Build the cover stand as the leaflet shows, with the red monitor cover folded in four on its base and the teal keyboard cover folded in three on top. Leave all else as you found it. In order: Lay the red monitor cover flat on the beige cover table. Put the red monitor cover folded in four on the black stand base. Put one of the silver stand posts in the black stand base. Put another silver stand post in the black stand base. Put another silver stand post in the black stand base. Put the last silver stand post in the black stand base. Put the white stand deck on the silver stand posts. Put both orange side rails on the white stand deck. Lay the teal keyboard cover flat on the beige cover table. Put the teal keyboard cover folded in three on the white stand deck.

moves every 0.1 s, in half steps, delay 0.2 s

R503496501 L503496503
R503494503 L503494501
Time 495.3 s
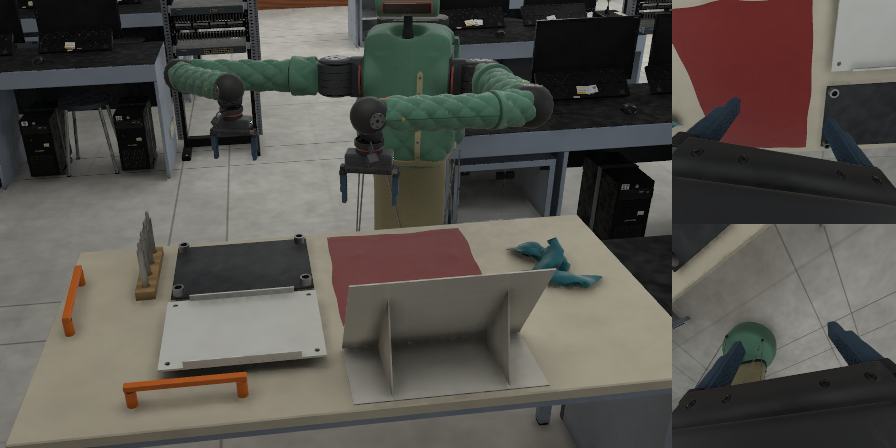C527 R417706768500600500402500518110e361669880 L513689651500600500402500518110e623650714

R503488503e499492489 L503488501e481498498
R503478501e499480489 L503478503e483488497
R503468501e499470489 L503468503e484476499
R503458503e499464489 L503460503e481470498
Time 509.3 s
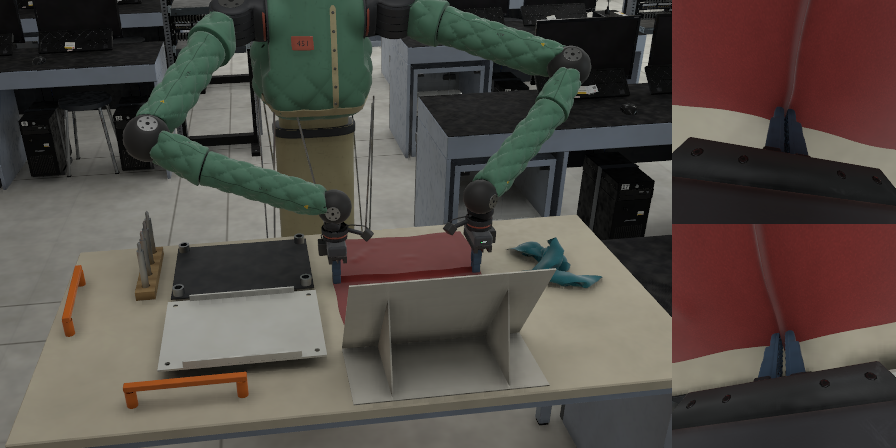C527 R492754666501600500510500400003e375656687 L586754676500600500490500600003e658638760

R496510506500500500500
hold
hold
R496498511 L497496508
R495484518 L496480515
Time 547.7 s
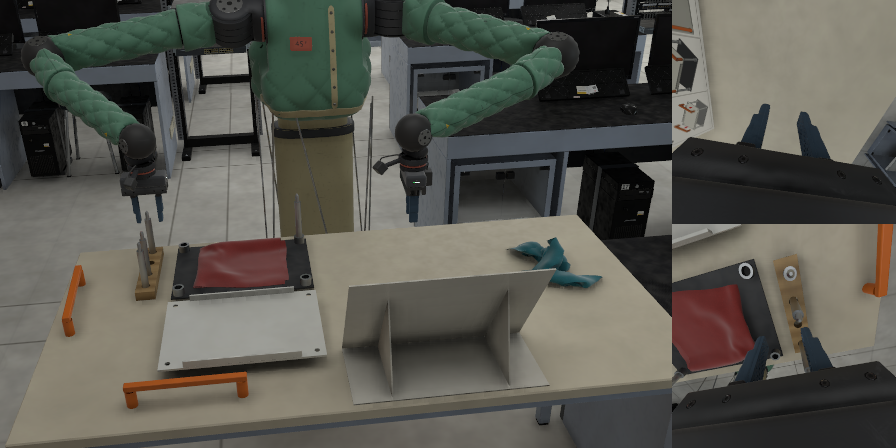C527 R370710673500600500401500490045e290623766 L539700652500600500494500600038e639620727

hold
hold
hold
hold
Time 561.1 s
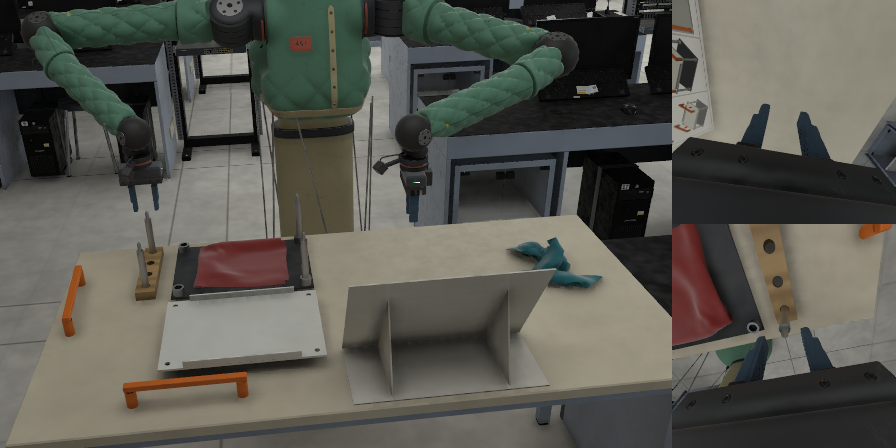C527 R363716701500600500401500489045e284611787 L539700652500600500494500600038e639620727

R501550502
R502534504
R501512502
hold
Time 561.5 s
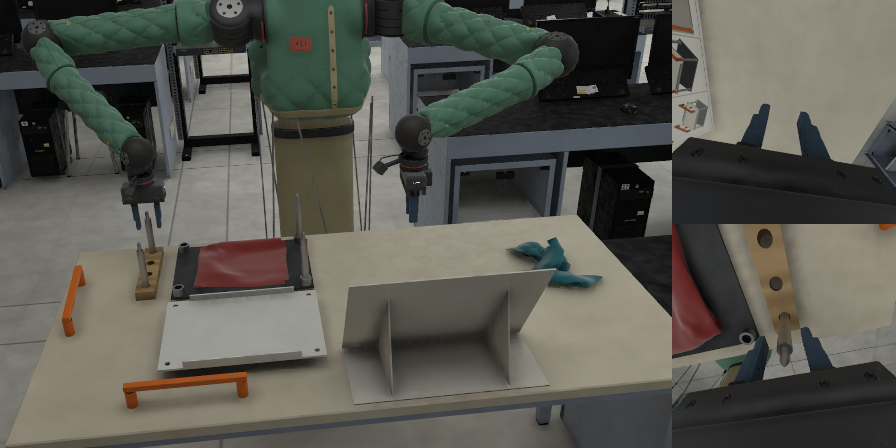C527 R363730701500600500401500489045e285616782 L539700652500600500494500600038e639620727

hold
R502498504
hold
hold
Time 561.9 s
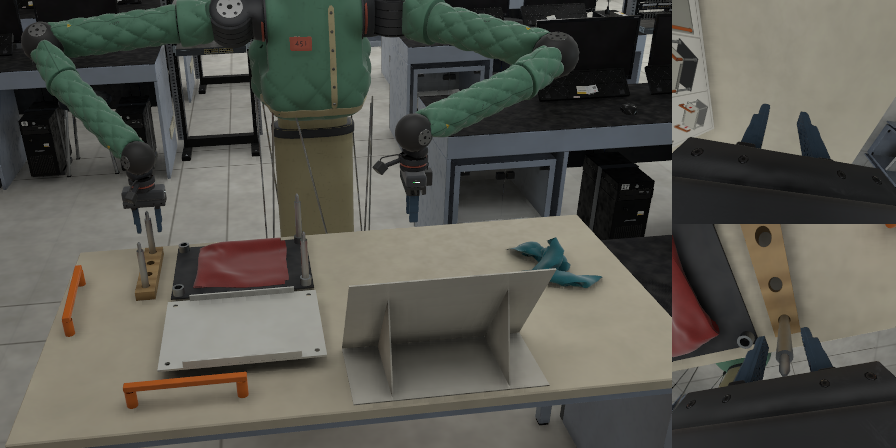C527 R363731701500600500401500489045e285617782 L539700652500600500494500600038e639620727

R501496502500500500460
R501496502500500500460
R501496502500500500460
hold
R503496503500500500478
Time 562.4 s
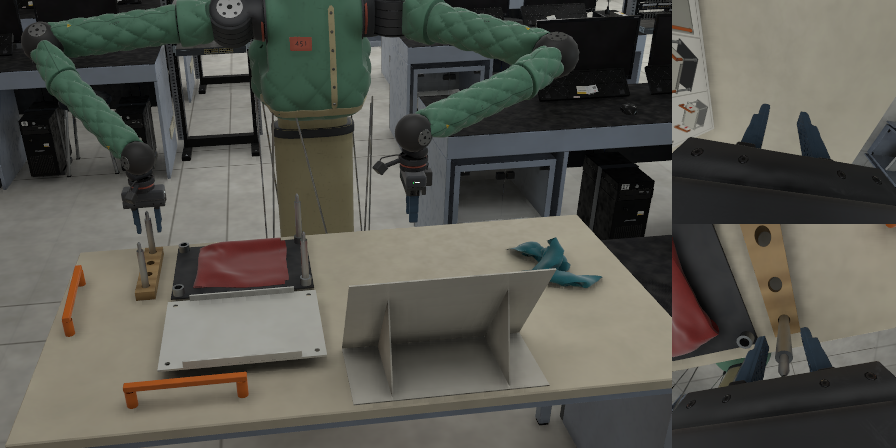C527 R363732701500600500401500489033e285617782 L539700652500600500494500600038e639620727

hold
hold
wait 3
R501484502
R501468502
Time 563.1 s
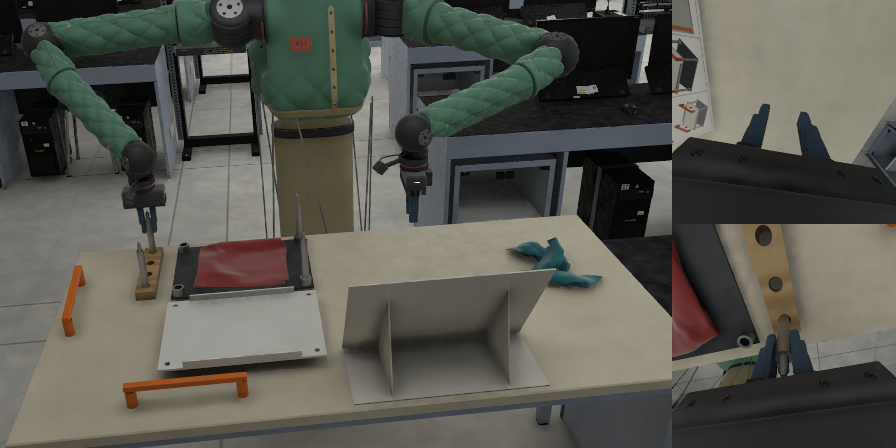C527 R363732701500600500401500489018e285617782 L539700652500600500494500600038e639620727

R501448502
R502434504
R512436508
R529448515
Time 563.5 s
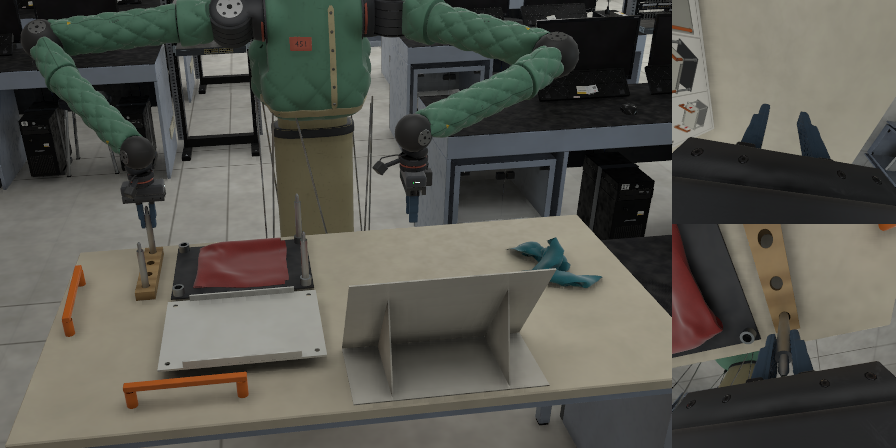C527 R363726701500600500401500489018e285614784 L539700652500600500494500600038e639620727

R556472527
R576494536
R578514537
R567522531
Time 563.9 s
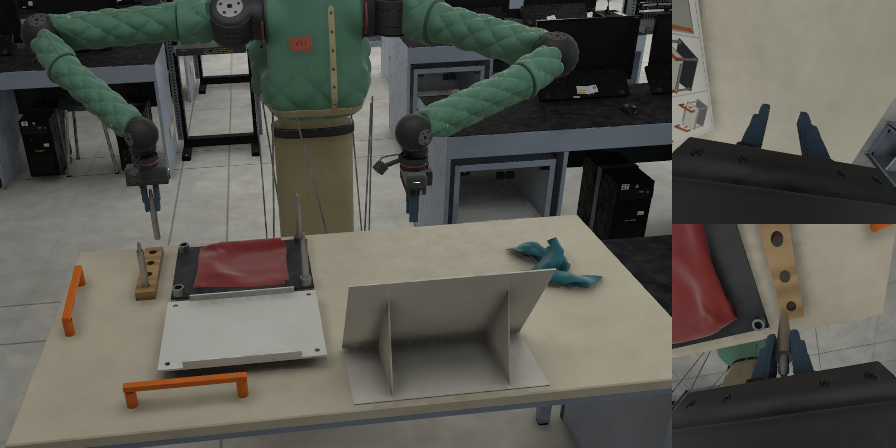C527 R369716704500600500401500489018e285612785 L539700652500600500494500600038e639620727

R542524520e510530460
R523522511
R509510505
R504502505
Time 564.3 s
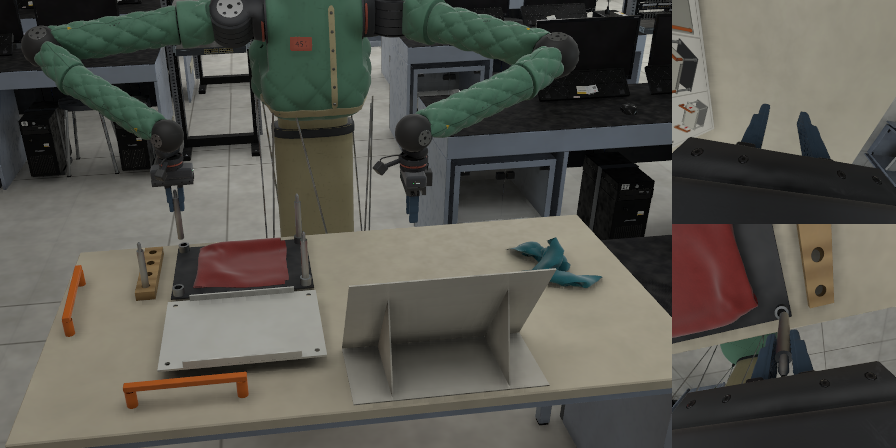C527 R382721710500600500401500489018e286619778 L539700652500600500494500600038e638620727

hold
hold
hold
hold
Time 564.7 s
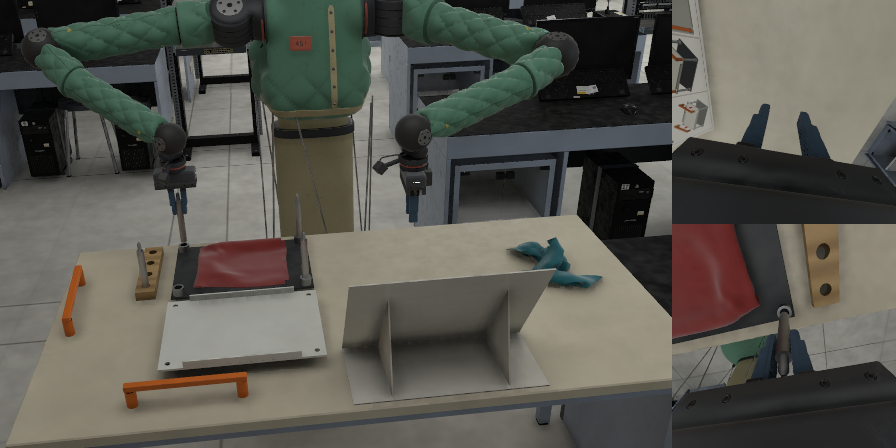C527 R384722710500600500401501489018e287620777 L539700652500600500494500600038e638620727

R500498500
R499500498
R500502500
R501506502
R501508502
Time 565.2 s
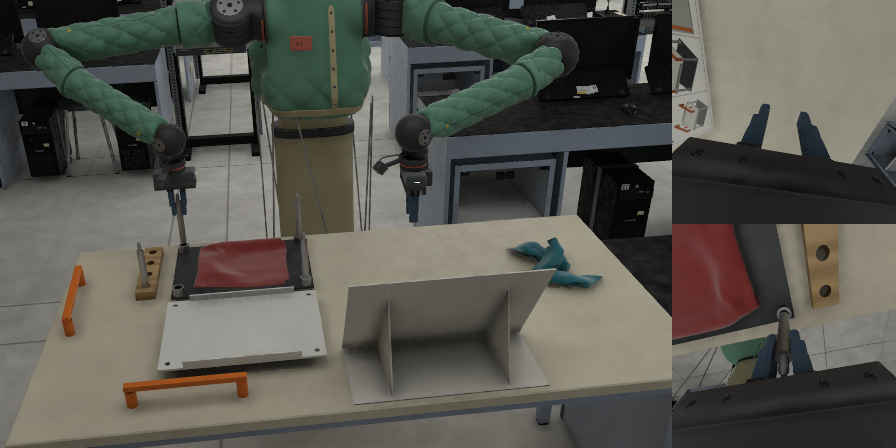C527 R383723710500600500401501489018e287620776 L539700652500600500494500600038e638620727

R501508502
R502508504
R503508503
R503508501
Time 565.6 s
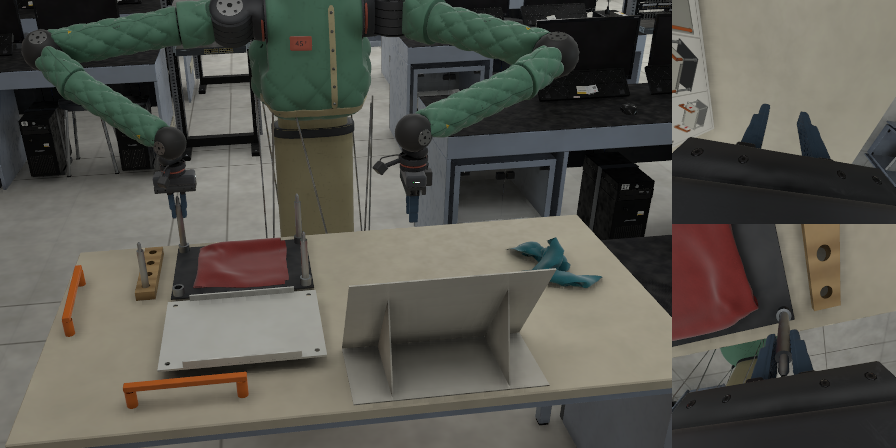C527 R383725710500600500401500489018e287621776 L539700652500600500494500600038e638620727

R501508502
R502508504
R502508504
R501508502
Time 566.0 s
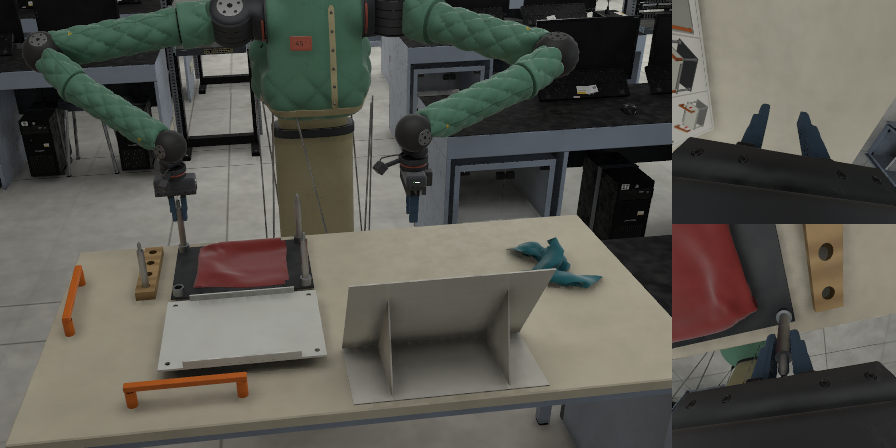C527 R383727710500600500401500489018e287622775 L539700652500600500494500600038e638620727

R501508502
R503504501
R501496502
hold
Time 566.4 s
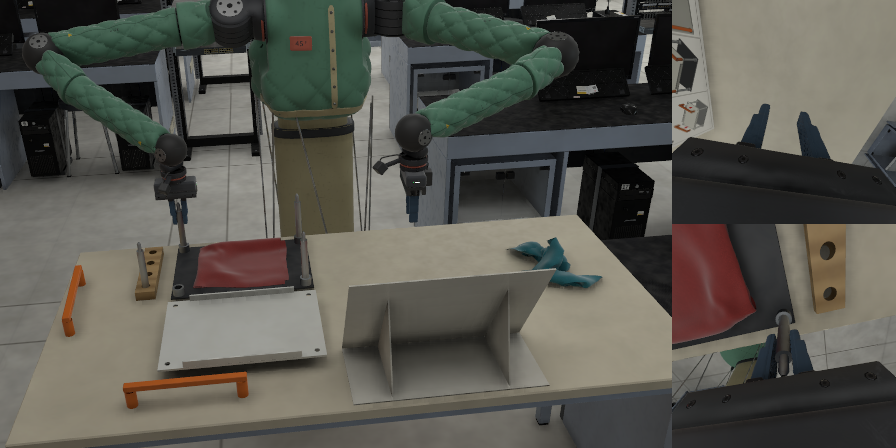C527 R383730710500600500401500489018e287623774 L539700652500600500494500600038e638620727

hold
hold
R503496503
hold
R502496504498500501527
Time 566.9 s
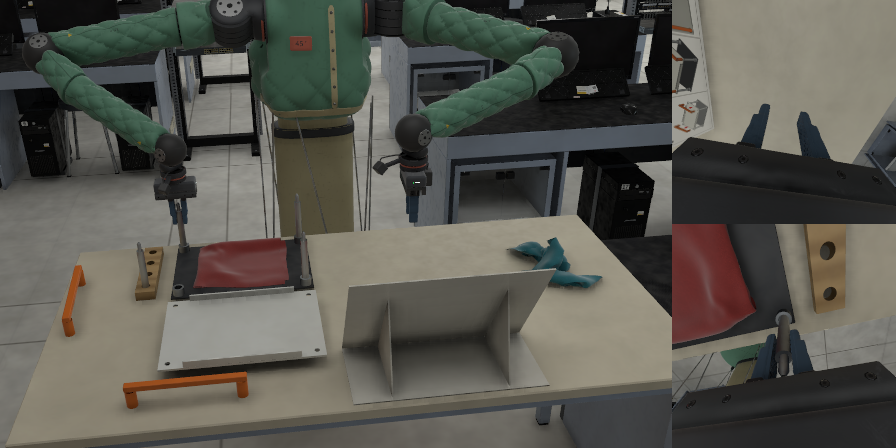C527 R383730710501600500401501489018e287623774 L539700652500600500494500600038e638620727

R501498502
hold
hold
hold
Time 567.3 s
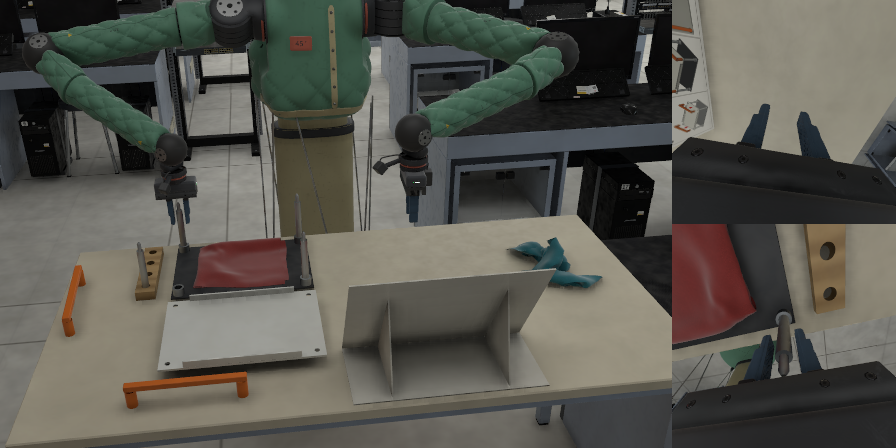C527 R383730710500600500401500489040e287623775 L539700652500600500494500600038e638620727

hold
R502476504
R502450504
R501420502
R501406497
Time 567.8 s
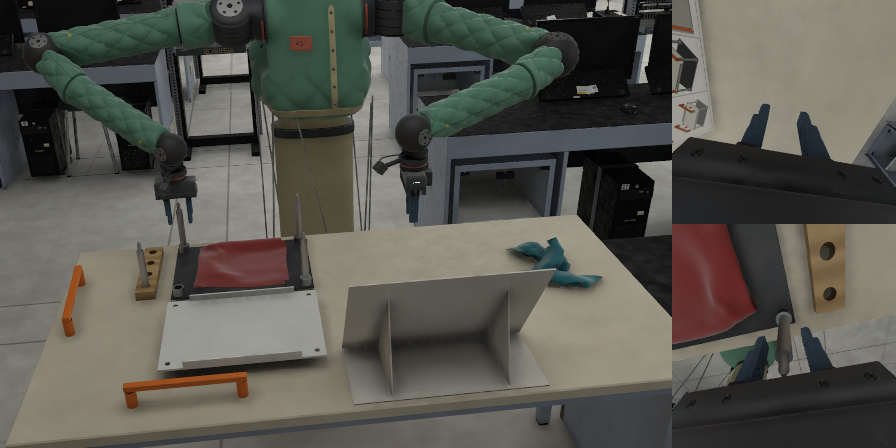C527 R383728710500600500401500489045e287622775 L539700652500600500494500600038e638620727

R495418480
R488438455
R480468423
R474492406
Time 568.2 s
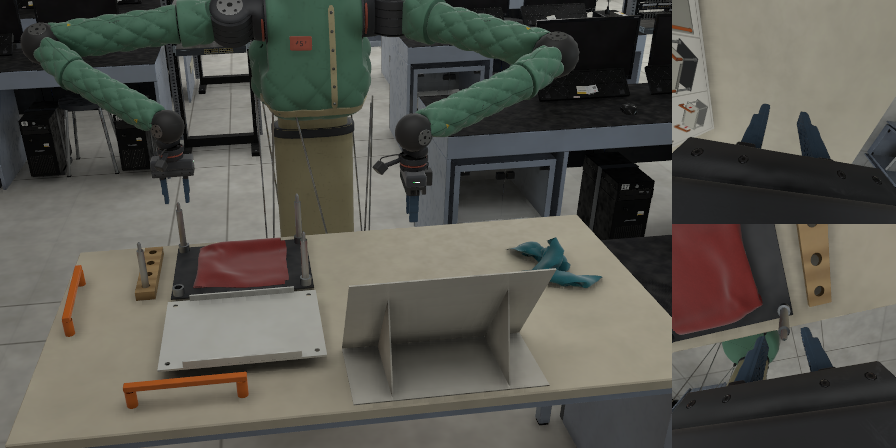C527 R383711708500600499401500489045e286616779 L539700652500600500494500600038e639620727

R473500398501498502500
R473500398
R473498398
R473500402e521524440
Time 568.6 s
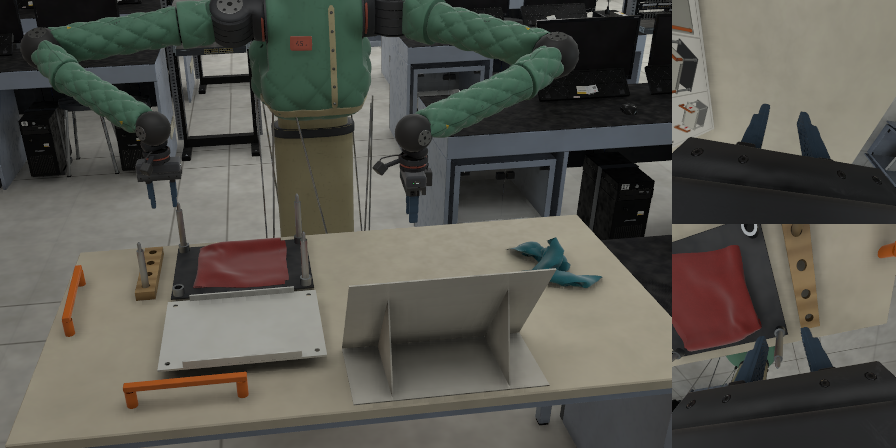C527 R377708689500600500401500489045e288620772 L539700652500600500494500600038e638620727

R474502404
R476506410
R482512431
R488512455
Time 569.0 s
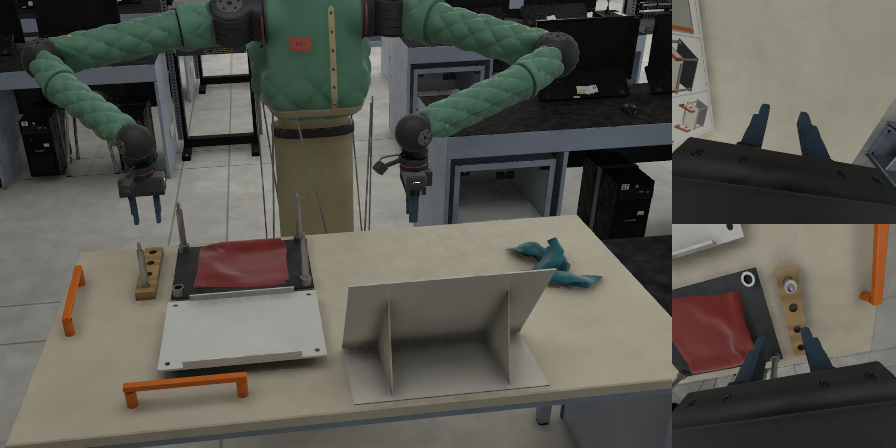C527 R371709668500600500401500488045e291624762 L539700652500600500494500600038e639620727

R495506480
hold
hold
hold
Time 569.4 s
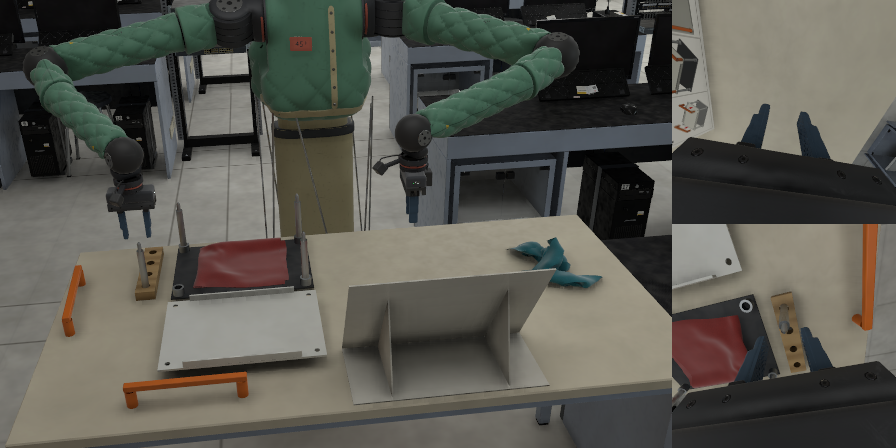C527 R368712656500600500401500488045e294628756 L539700652500600500494500600038e639620727

R501506502
R501518502
R503538501499502498500
R503554503
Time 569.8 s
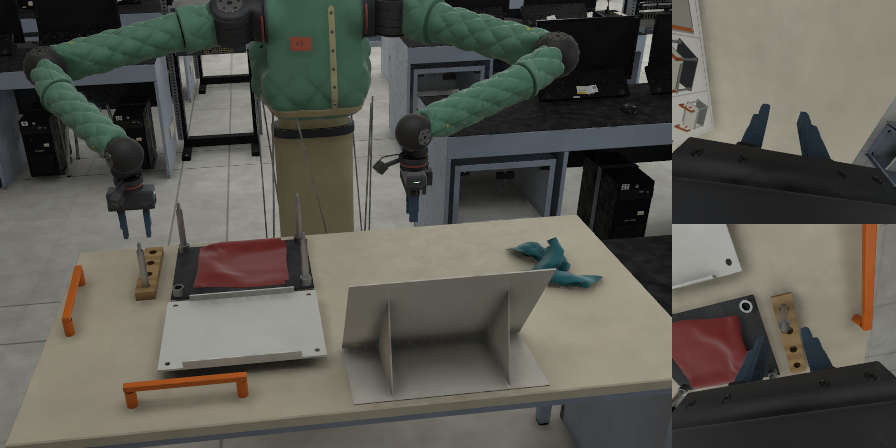C527 R368712657500600500401500488045e294628756 L539700652500600500494500600038e639620728

R502564504
R502562504
R502548504
R502530504
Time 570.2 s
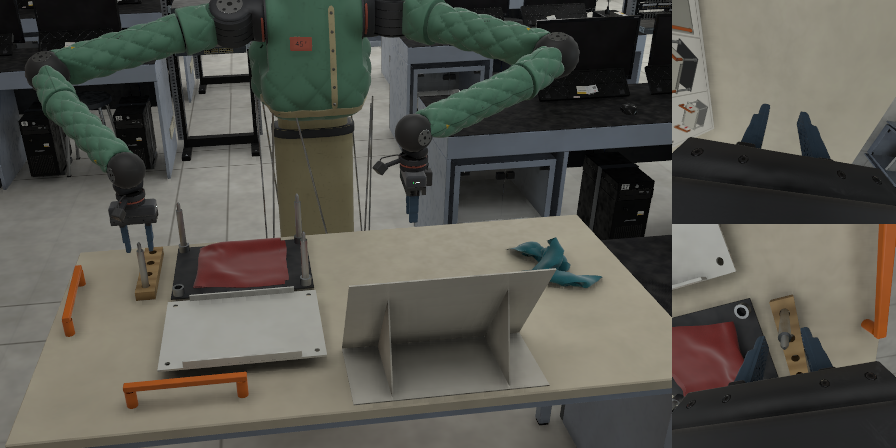C527 R368723656501600500401500489045e295631754 L539700652500600500494500600038e639620727

R502514504
hold
hold
hold
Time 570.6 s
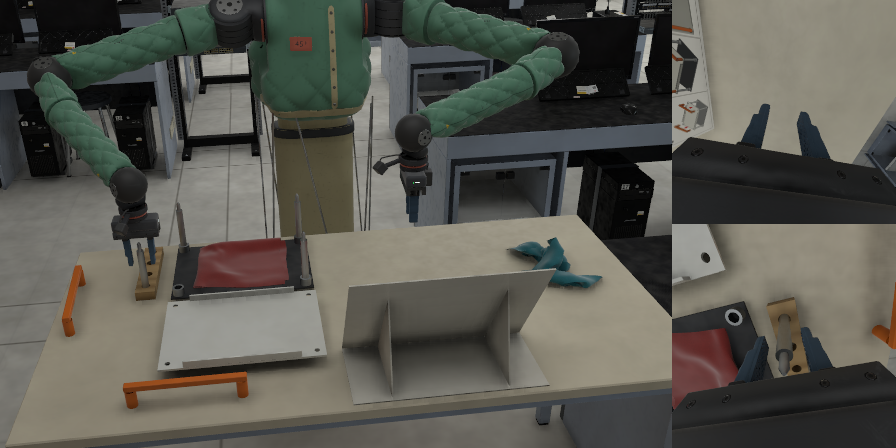C527 R368732657500600500401500489045e296634753 L539700652500600500494500600038e639620727

R503496501498500501460
R503496501498500501460
R501496502500500500460
hold
hold
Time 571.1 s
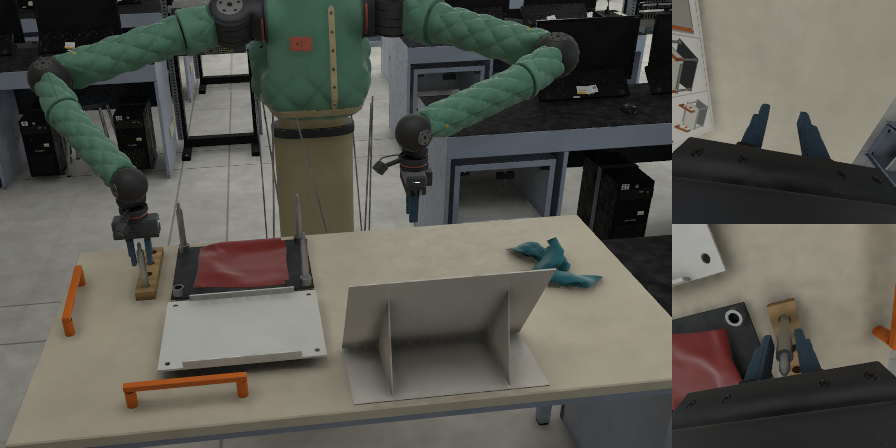C527 R368732657500600499401500489018e296634753 L539700652500600500494500600038e639620727

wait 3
R502484504
R501468502
R503446501
R505434502e499482494
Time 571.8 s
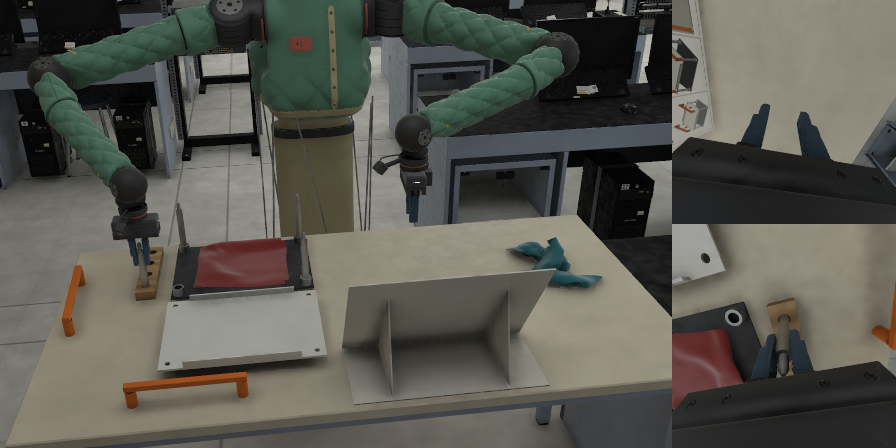C527 R368731657500600499401500489018e296634754 L539700652500600500494500600038e639620727

R513434500
R529446496
R560472492
R582494487
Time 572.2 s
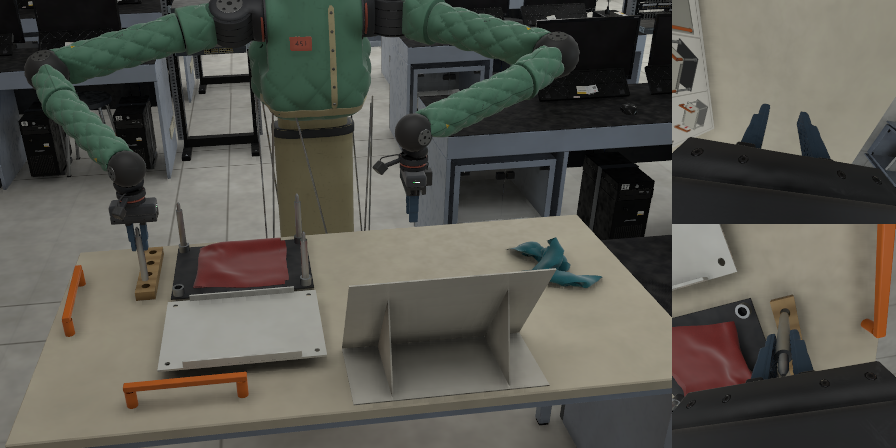C527 R369719656500600499401500489018e295630755 L539700652500600500494500600038e639620728

R585512488
R570522490
R545524497
R523520503
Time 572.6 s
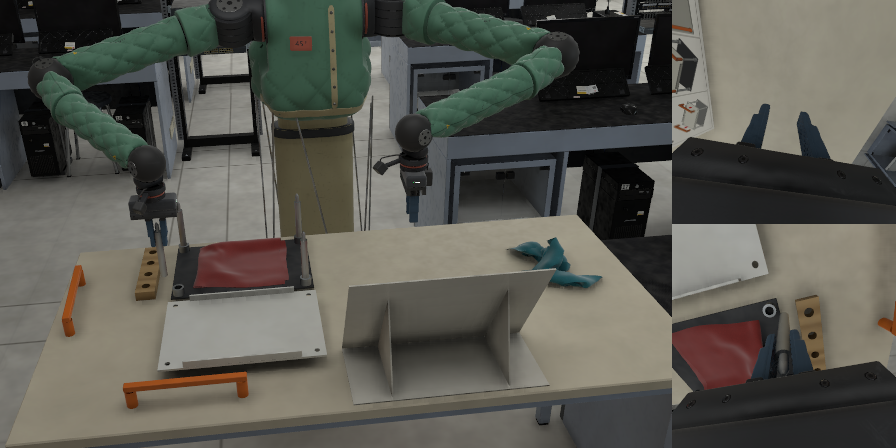C527 R384717654500600500401500489018e300635746 L539700652500600500494500600038e639620727

R509510505
hold
R501496502
hold
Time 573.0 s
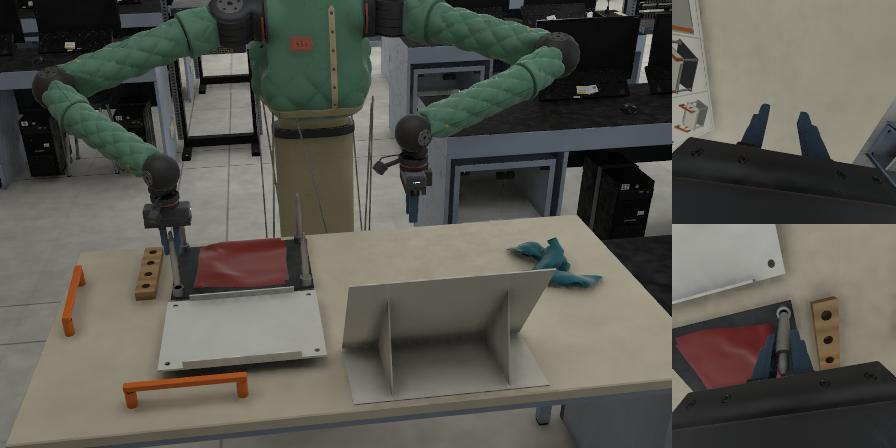C527 R390722653500600499401500489018e303638742 L539700652500600500494500600038e639620727

hold
hold
hold
R501498502
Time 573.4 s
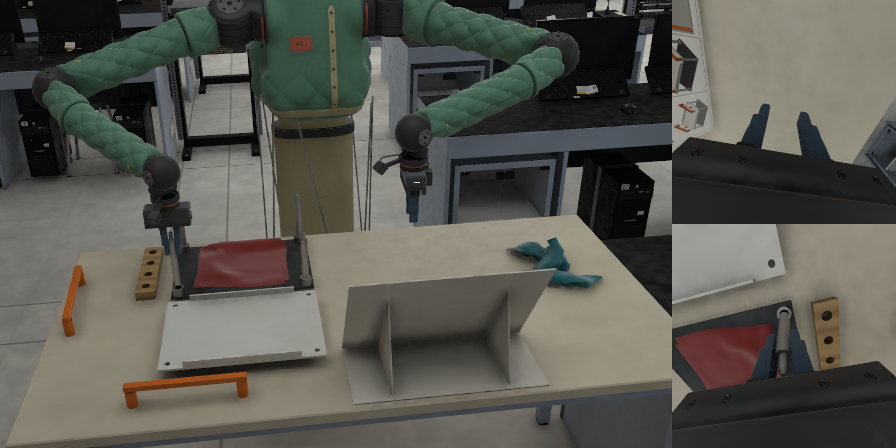C527 R390722653500600499401500489018e303639742 L539700652500600500494500600038e639620727

R503502501
R503506501
R503508501
R501508502
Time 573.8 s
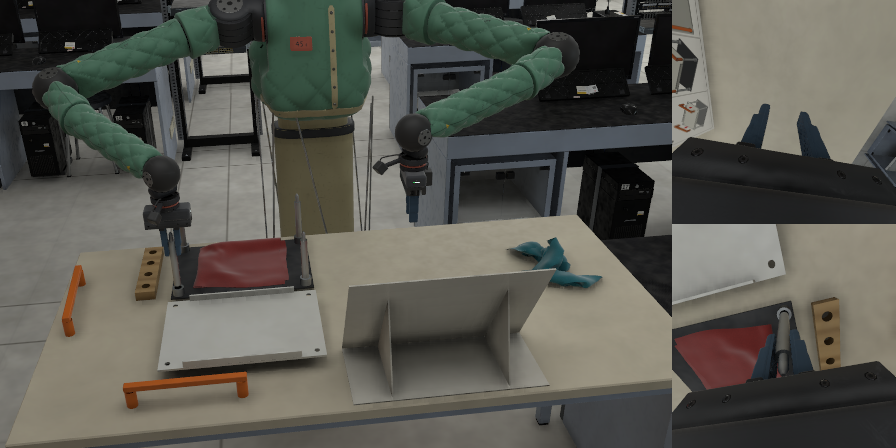C527 R390723653500600499401500489018e303639742 L539700652500600500494500600038e639620727

R502508504
R502506504
R502506504e510504484
R501506502
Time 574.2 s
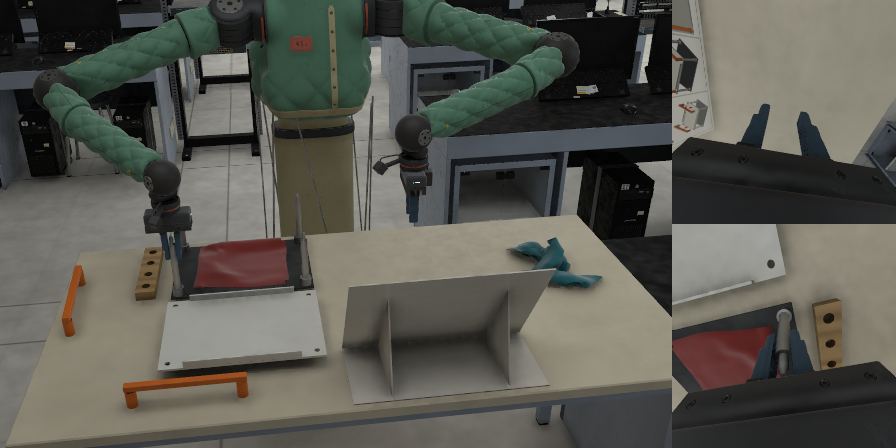C527 R390726653500600499401500489018e303640741 L539700652500600500494500600038e639620727

R501508502
R503508501
R502508504
R502508504
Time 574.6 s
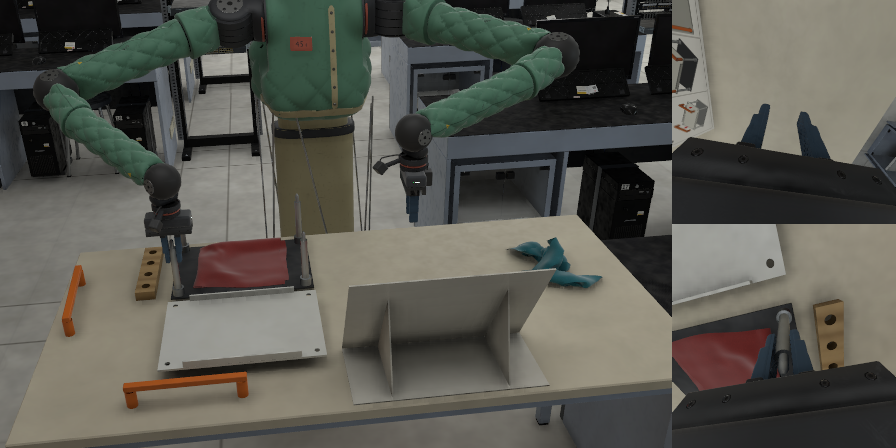C527 R390728653500600499401500489018e304640741 L539700652500600500494500600038e639620727

R501504502
R502496504
R501496502
hold
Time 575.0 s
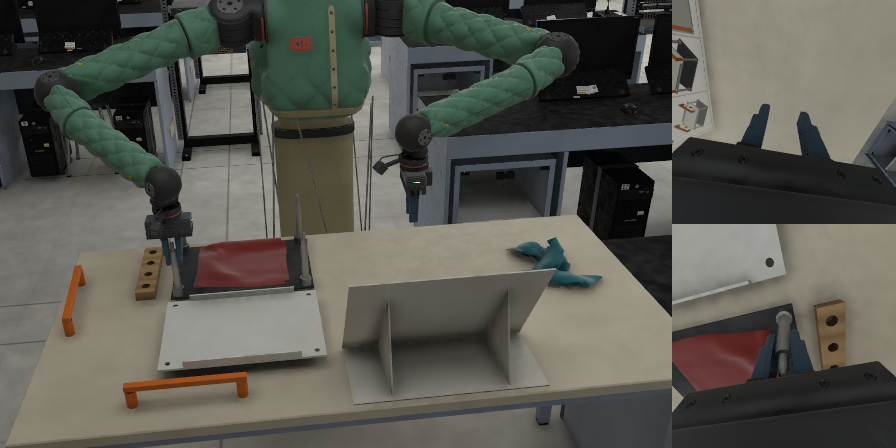C527 R390730653500600500401500489018e304640741 L539700652500600500494500600038e639620727

hold
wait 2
R503496503500500500521
R503496501
hold
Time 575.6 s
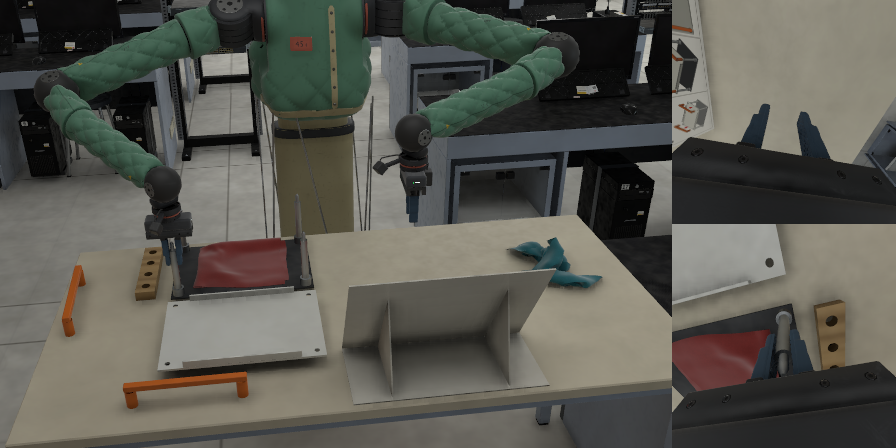C527 R390730653500600499401500489018e304640741 L539700652500600500494500600038e639620727

hold
hold
hold
R502480504
R502460504
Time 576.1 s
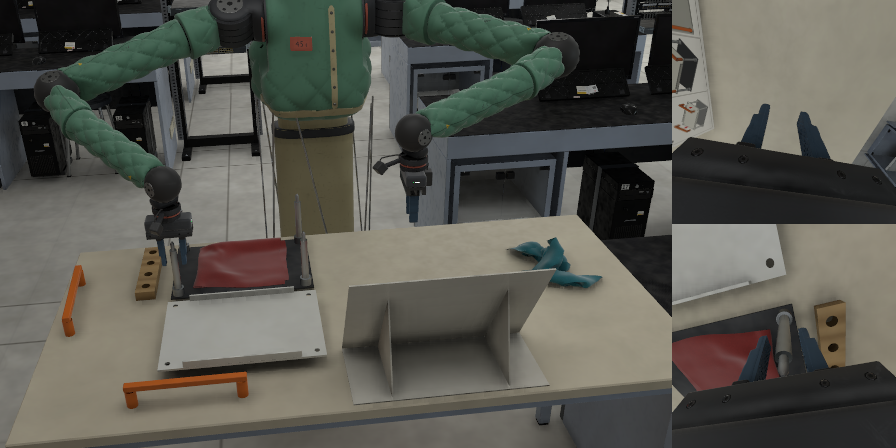C527 R390729653501600500401501489039e304641741 L539700652500600500494500600038e639620727

R501428502
R503410501501502502500 L499498503
R508412488501510502500 L485498500
R516432473500520500500 L466500498
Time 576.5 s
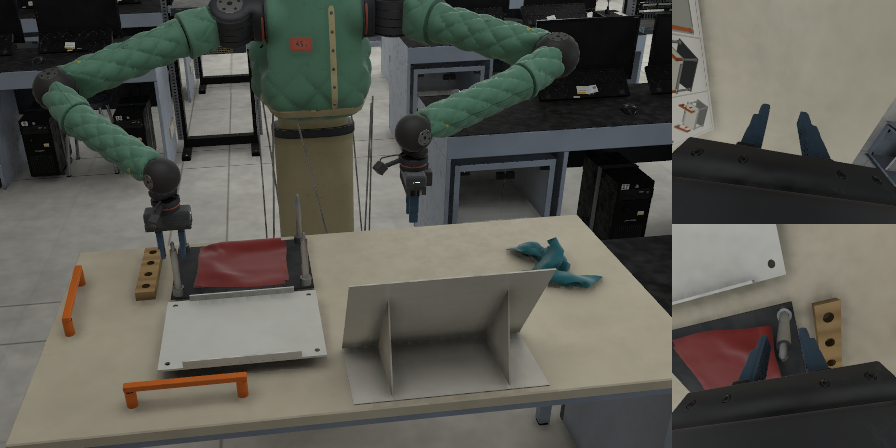C527 R390722653501600500401501489039e303638742 L539700652500600500494500600038e639620727

R528462450500536500500 L438504493500498500500
R533488434500548500500e548520432 L416508490
R539500423500554500500 L403508490e426516435
R537500423500554500500 L405508491500498500500e422512437
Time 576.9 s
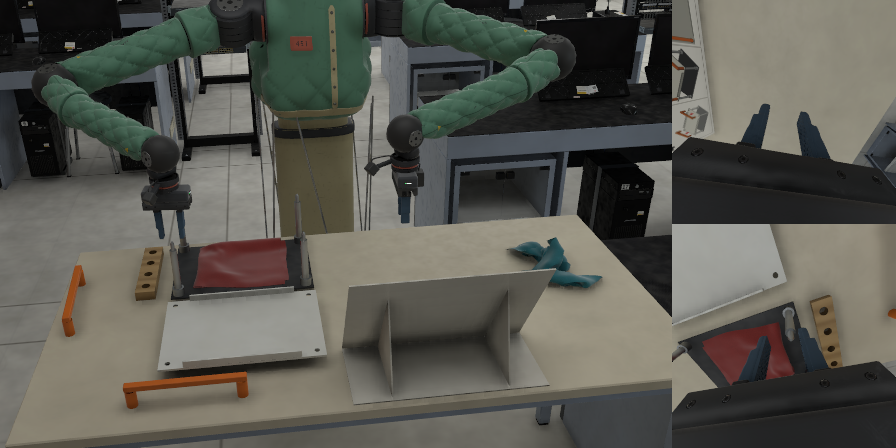C527 R392708647500600499400500504039e305636737 L532701651500600500494500600038e634622723

R542500424500556500500 L402506492e419514438
R541498426498556501500 L404504493e416518442
R540498424499556503500 L403504494498498501500e416522446
R538500425499554503500 L406506492e416522451
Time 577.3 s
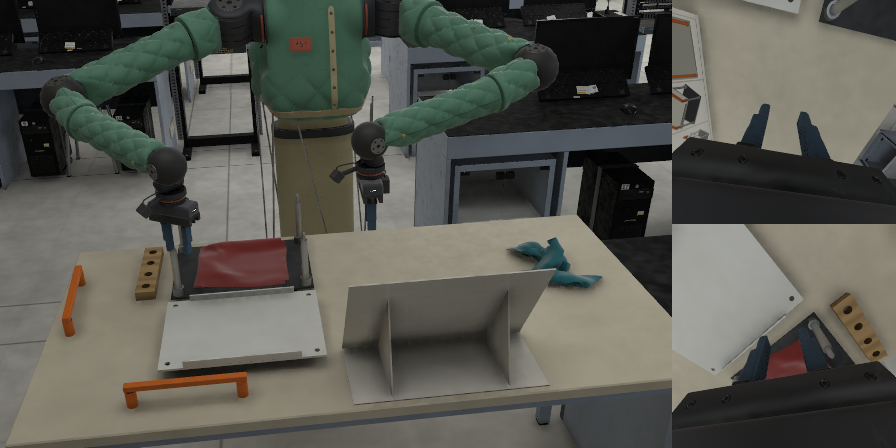C527 R400709630500600501410500543039e315641724 L511703648501600500492500600038e619624710

R542502424498556501500 L402506492501498502500e406520449
R539502423498556501500 L400506489e406518453
R537502423498554501500 L403506490498498501500e406520458
R538500425498554501500 L405506491498498501500e405520462
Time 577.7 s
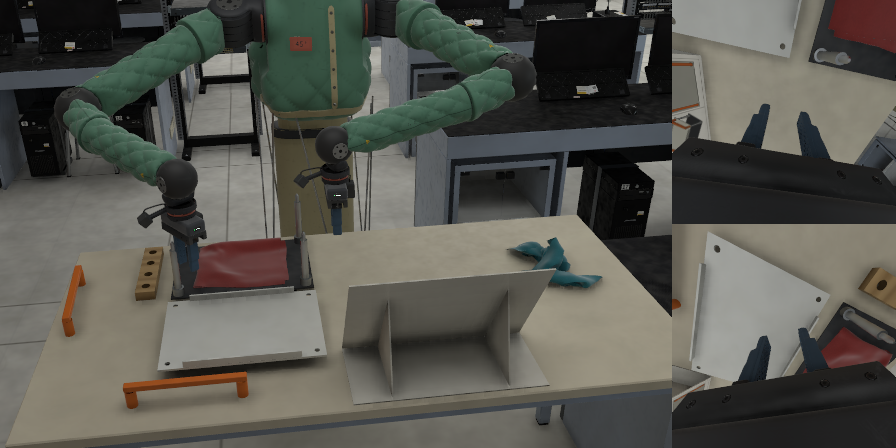C527 R408710613500600501434499575039e328645711 L490705646500600500491500600038e603626700

R541502426498554501500 L406506492e403522466
R540504424498550501500 L406510492498498501500e400524469
R538520425498538501500 L413530494e402530474
R538538425498524501500 L421552495
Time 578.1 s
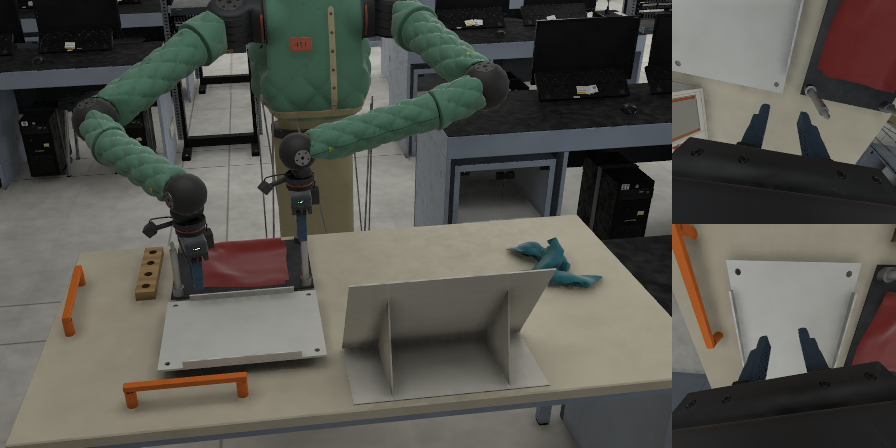C527 R416711596500600501469499595039e343648700 L470707643500600500490500599038e584629693

R538552430498510501500 L431566494
R535556433 L440570494
R526546451 L456558496
R517528470 L471536500
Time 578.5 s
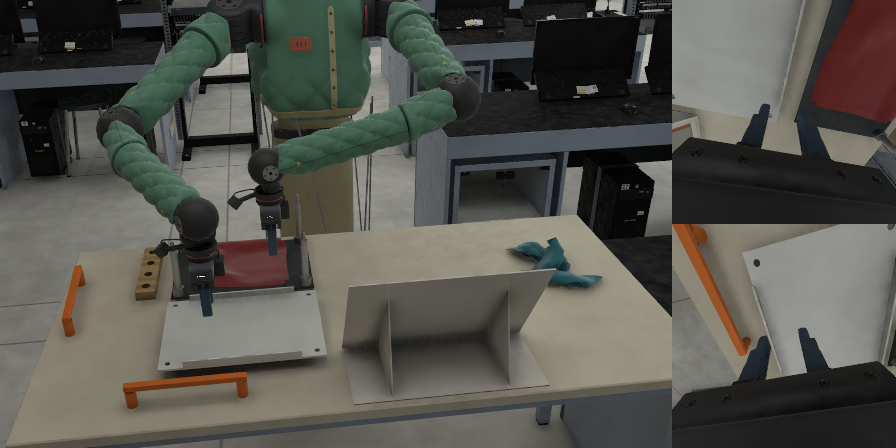C527 R424719580500600502489498599039e362651690 L452717641500600500489500599038e567635689

R508510488 L486514504
L497502503
L503496501500500500500
hold
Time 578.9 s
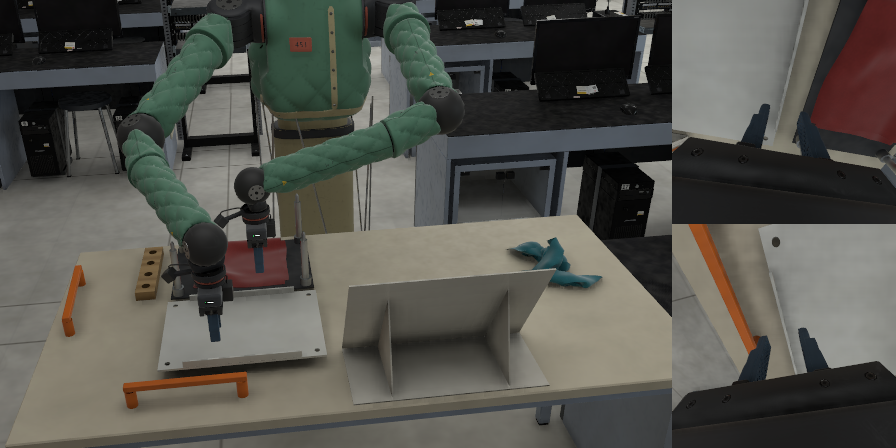C527 R428727572500600501489498599039e373653686 L445727641500600500489500599038e559641689

R503500501 L501500502
R503510501 L503512501
R503524501 L503526501e484518503
R503544503497502499500 L503544503e480528505
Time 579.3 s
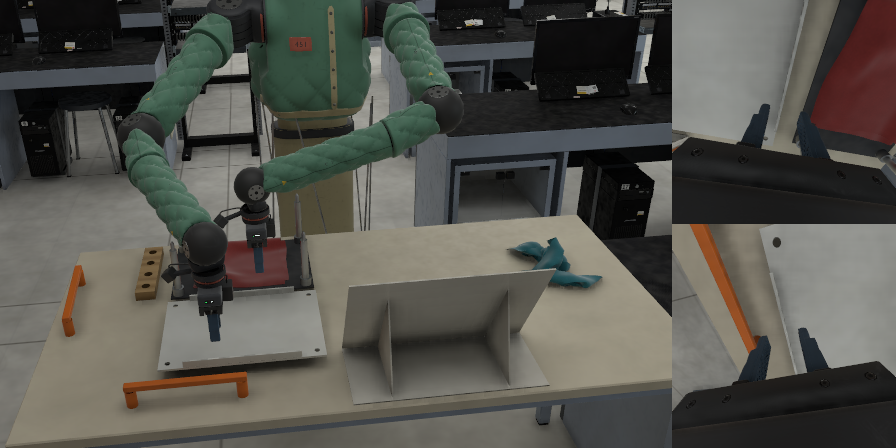C527 R427727572500600501489499599039e373653686 L445727641500600500489500599038e559642689

R503556503 L503554503e477540508
R502560504 L503560503e476544509
R501552502 L501554502e476538509
R502540504 L502542504e477532506
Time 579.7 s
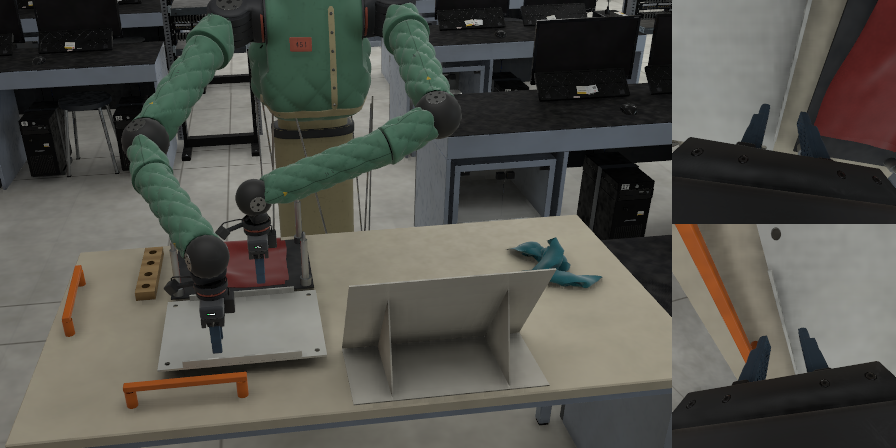C527 R428736572500600500489500599039e376657687 L445736640500600500489500599038e557646690

R502526504 L501524502
R502510504 L501508502
hold
L502498504
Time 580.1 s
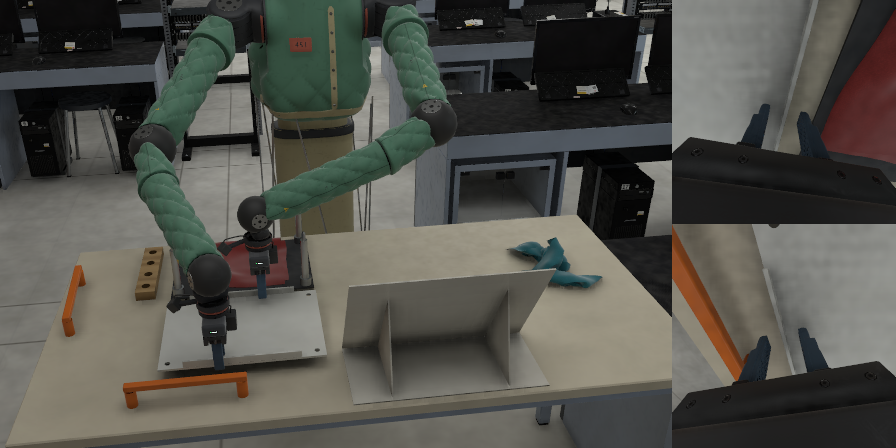C527 R428746572500600500489500599039e379661687 L445745640500600500489500599038e555651691

hold
R501494502500500500462 L503498501500498500462
hold
L501496502
